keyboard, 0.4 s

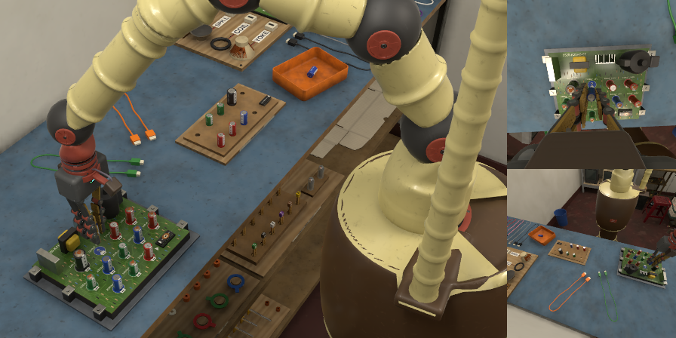R -304 1100 984, 1 100 1, 54 -1 84, 16. Camera 1961, 1 69 73, 100 -1 0

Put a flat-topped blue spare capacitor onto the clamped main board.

> f28 x16
